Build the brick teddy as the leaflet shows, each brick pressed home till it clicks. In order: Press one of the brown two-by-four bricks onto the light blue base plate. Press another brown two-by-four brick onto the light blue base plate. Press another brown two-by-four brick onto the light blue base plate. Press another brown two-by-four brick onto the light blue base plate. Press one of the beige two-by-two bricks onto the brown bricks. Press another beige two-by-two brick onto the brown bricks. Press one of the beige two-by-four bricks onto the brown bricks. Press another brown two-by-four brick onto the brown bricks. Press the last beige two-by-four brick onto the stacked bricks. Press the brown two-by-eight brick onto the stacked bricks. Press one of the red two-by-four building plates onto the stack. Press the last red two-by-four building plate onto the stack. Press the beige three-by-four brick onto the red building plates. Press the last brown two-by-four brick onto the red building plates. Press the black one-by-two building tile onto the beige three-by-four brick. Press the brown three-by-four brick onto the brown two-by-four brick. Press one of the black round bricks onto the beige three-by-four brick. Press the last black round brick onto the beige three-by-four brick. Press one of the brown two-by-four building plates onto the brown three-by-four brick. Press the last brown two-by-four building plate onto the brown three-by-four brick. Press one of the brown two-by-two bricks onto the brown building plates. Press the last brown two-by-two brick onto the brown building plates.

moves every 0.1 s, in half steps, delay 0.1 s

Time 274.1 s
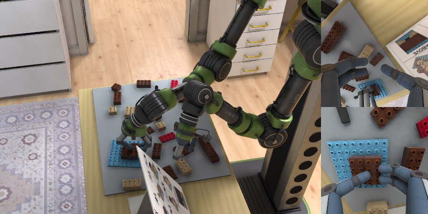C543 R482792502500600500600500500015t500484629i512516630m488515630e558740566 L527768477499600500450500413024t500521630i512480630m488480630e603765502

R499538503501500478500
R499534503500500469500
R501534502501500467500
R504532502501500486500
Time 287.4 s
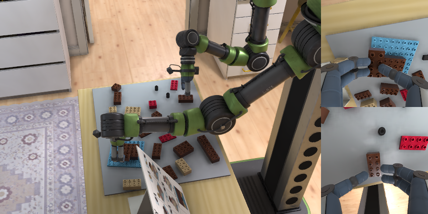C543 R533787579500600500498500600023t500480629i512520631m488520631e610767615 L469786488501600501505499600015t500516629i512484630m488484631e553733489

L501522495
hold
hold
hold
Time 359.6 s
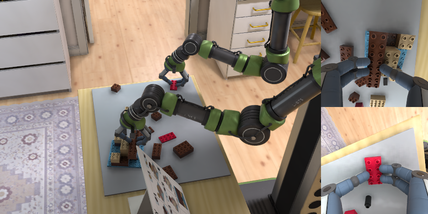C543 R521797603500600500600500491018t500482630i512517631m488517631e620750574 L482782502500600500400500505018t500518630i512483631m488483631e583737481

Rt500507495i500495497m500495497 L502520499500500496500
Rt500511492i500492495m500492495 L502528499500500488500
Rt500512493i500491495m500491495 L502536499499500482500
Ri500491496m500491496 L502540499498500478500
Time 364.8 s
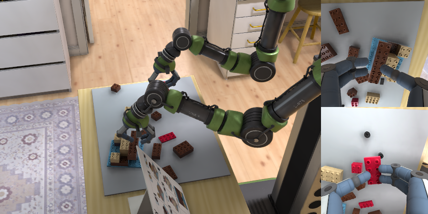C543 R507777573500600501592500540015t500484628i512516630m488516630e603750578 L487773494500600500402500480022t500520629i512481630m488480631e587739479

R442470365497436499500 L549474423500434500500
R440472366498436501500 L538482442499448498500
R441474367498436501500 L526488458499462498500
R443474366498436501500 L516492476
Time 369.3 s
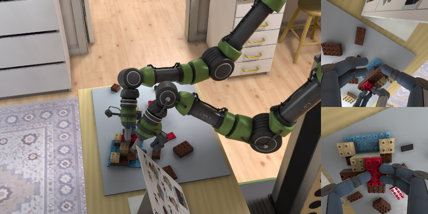C543 R477781506498600495505505600015t500485627i512517629m488517628e559733558 L496768480500600500419500442024t500521629i512480630m488480631e590741476

R503508501510500497500
R503506501
R503508501506500499500
hold
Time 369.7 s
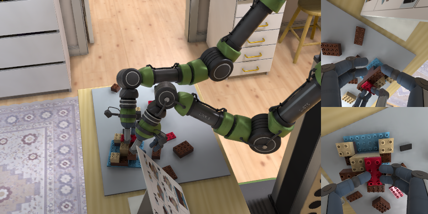C543 R477780507500600499505501600015t500485627i512517630m488517630e558733557 L496768480500600500419500442024t500521629i512480630m488480631e590741476

hold
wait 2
R504500502
R504492502
R503492501
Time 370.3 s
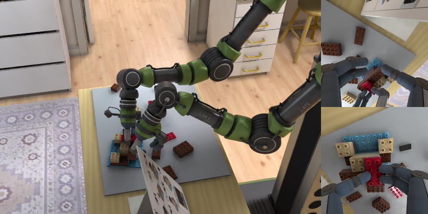C543 R477780507499600500505500600015t500484628i512516630m488516630e558733557 L496768480500600500419500442024t500521629i512480630m488480631e591741476

R503496498501498502500
R503500498
R504504500
R503510501
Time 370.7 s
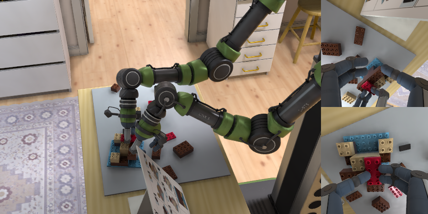C543 R477780506499600500504500600015t500484628i512516630m488516630e559733557 L496768480500600500419500442024t500521629i512480630m488480631e591741476

R501516502
R501522502503500501500
R503530501507500500500
R502536499511500498500
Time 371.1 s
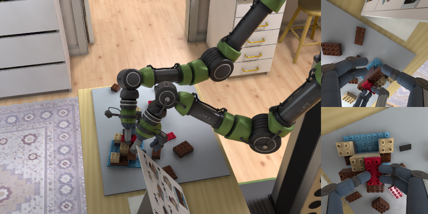C543 R477781506498600500504500600015t500484628i512516630m488516630e558733557 L496768480500600500419500442024t500521629i512480630m488480631e591741476

R502538499513500499500
R503536501520500498500
R503536501522502498500
R502534503510502497500
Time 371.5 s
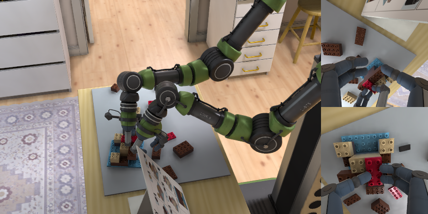C543 R477782506498600508503492600015t500486626i512518630m488518629e557730554 L497768480500600500419500442024t500521629i512480630m488480631e590741476

R503534505489500497500
R502534508474500499500
R502532508469500500500
R502524508478500499500
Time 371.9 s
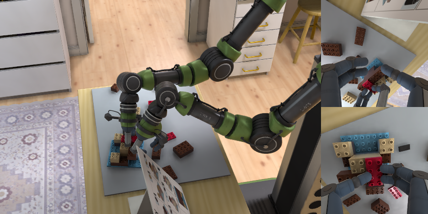C543 R477782506498600502504498600015t500486626i512518629m488518629e558732557 L496768480500600500419500442024t500521629i512480630m488480631e590741476

R503516505492500498500
R502510503503500498500
R503504501511502498500 L499500498
R503504501
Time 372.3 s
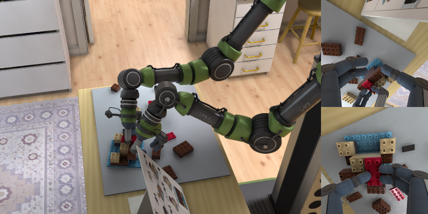C543 R477782506498600497503503600015t500484627i512517629m488516629e559733558 L496768480500600500419500442024t500521629i512480630m488480631e590741476

R503504501
hold
hold
R503504501t500508496i500492497m500493497
Rt500503499i500497499m500497499
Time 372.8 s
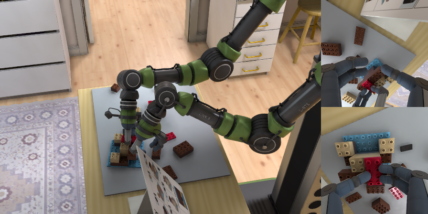C543 R477781506499600500504500600015t500484628i512516630m488516630e559733557 L496768480500600500419500442024t500521629i512480630m488480631e591741476

R503502501t500499500i500501500m500501500
R503498501501500502500t500498500i500503500m500502500
R504484502498498508500t500497500m500503500
R505466504496494521500 L503496501499498503500
R506460517505474544500 L505478501505494511500
R509466530521450562500t500495501i500504500m500504500 L508458505512488521500
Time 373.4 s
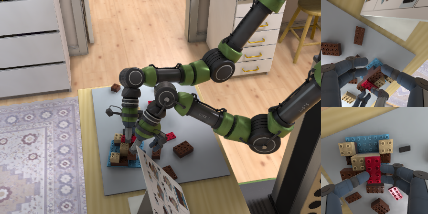C543 R477778507488599499499501600021t500481628i512519631m488519630e563736559 L496768480498600501419499441024t500521629i512480630m488480631e591742476

R510478543537428573500t500490501i500509500m500509500 L512438509534470538500
R511488549550416575500t500491501 L517428516556450550500
R510496555557410571500t500494501m500505501 L521432523577434554500
R507500559564406564500 L522442529591424550500
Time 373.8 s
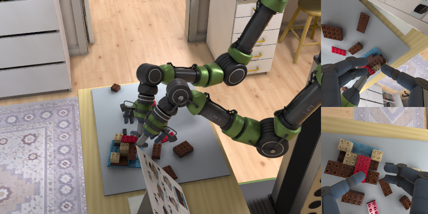C543 R477775515447585507462470587038t500472629i512527631m488527630e577743563 L497757483471593523436499423024t500521629i512480630m488480631e600746473

R505502562571402555500 L522456533598420541500
R503504563575400546500 L522466536604418533500
R503506566578400537500 L524474539606420525500
R503508566579400527500 L522480540608420516500
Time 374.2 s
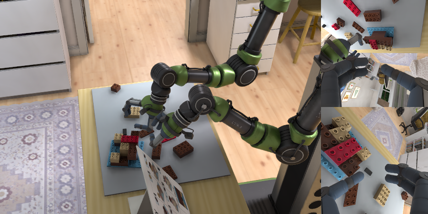C543 R477775526423563499441428536040t500471629i512528631m488528631e587747567 L500750489437562547472539412024t500521629i512480630m488480631e616749471

R502508569582400516500 L523488542610420508500
R500508570583398506500 L522492545613422502500
R499510571583398494500 L522498545614422494500
R499512571584400484500 L522500545612422488500
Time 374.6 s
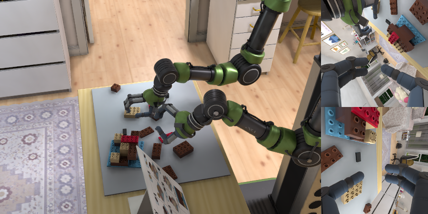C543 R477776537424562482445424465040t500471629i512528631m488528631e588748570 L503747497414530542504585448024t500521629i512480630m488480631e628751470

R497514572581402472500 L521504546612422481500
R498516569580406459500 L522508548611424475500
R495516566574412444500 L520512549610424469500
R494520560567418434500 L519516547607424464500
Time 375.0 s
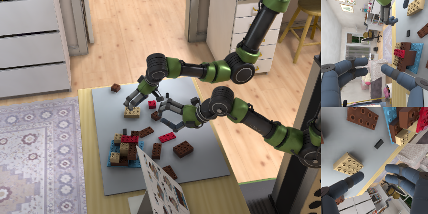C543 R476780549450585480469462413040t500471629i512528631m488528631e579745569 L506748504404522516525596515024t500521629i512480630m488480631e632751469

R495522550555432429500 L519520547605424457500
R497526537546448433500 L518522545602424452500
R497530523531468446500 L517528543601424446500
R499530510518484461500 L517532543598424441500
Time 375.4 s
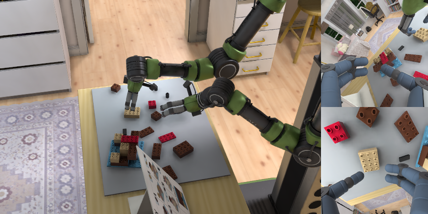C543 R476784556491599496493496400040t500471629i512528631m488528631e563737564 L508752511411544493524561576024t500521629i512480630m488480631e627751471

R502522503 L516540542592422435500
L515546540587422431500
R504502500501500497500 L513560537580422424500
R502500499 L512574535574422418500
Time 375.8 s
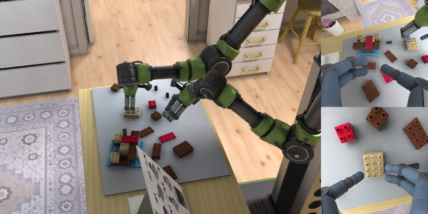C543 R476787557500600500495500400040t500471629i512528631m488528631e559734563 L511761518439579490497510599024t500521629i512480630m488480631e618750475

L507594531560428417500
L504610526545436419500
R502498499 L503612517524456432500
L503604510508474448500
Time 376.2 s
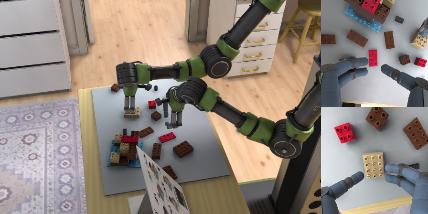C543 R476788557500600500495500400040t500471629i512528631m488528631e558734563 L512779523483599501459492591024t500521629i512480630m488480631e608747478

L502580503501488467500
L504558502496496479500
L503532501
hold
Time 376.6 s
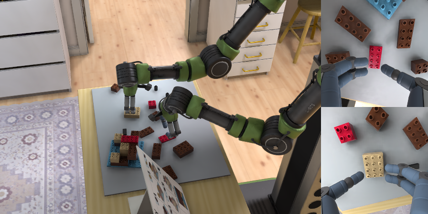C543 R476787557500600500495500400040t500471629i512528631m488528631e558734563 L513790523500600500454500589024t500521629i512480630m488480631e602746479

hold
hold
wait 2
L502512499
L502526499
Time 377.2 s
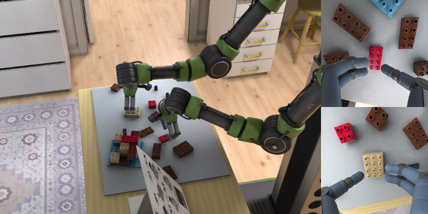C543 R476787557500600500495500400040t500471629i512528631m488528631e558734563 L513791523500600500454500589024t500521629i512480630m488480631e602746479

L502534499
L502530499500498500500
L503522498
L502512499
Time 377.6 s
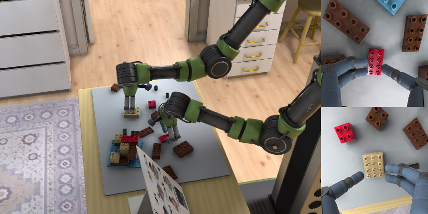C543 R476787557500600500495500400040t500471629i512528631m488528631e558734563 L513796523500600500454500589024t500521629i512480630m488480631e603746479

hold
hold
hold
Lt500495500i500505500m500505500
L502500499
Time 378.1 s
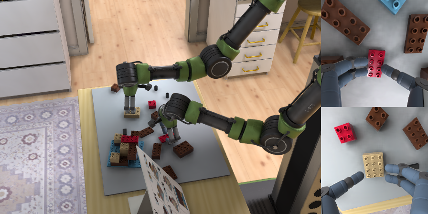C543 R476787557500600500495500400040t500471629i512528631m488528631e558734563 L513797523500600500453500588022t500520629i512481630m488481631e603746479

Lt500495500m500505500
Lt500499500i500500501m500501500
Lt500495497i500503498m500504498
Lt500490494i500507496m500507496
Lt500489493i500508495m500509495
Lt500490494i500508497m500509496
Lt500489494
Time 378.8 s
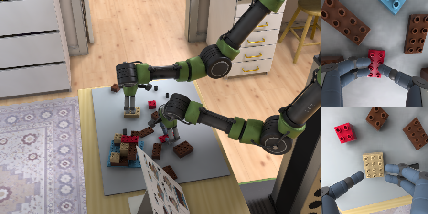C543 R476787557500600500495500400040t500471629i512528631m488528631e558734563 L513797523500600500453500588015t500516629i512484630m488484631e603746479

Li500509496m500510495
Lt500489493
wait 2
L502482499
L501462497500502500500
L490432492500506500500
L477414481500512500500
L454410462500520500500
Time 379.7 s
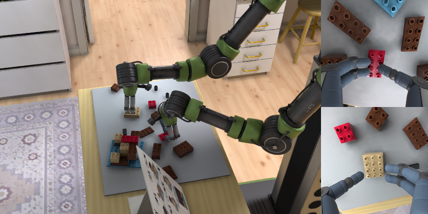C543 R476787557500600500495500400040t500471629i512528631m488528631e558734563 L512790522500600500455500589015t500516629i512484630m488484631e601745479

L432416445500528500500
L416426434500536500500
L407434428500540500500
L403440425500542500500
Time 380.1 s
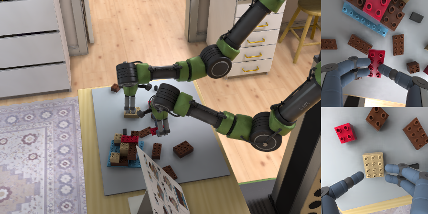C543 R476787557500600500495500400040t500471629i512528631m488528631e558734563 L501777514500600500470500595015t500516629i512484630m488484631e586739478

L402448424500542500500
L402460424500542500500
L409476427500540500500
L435510446500530500500
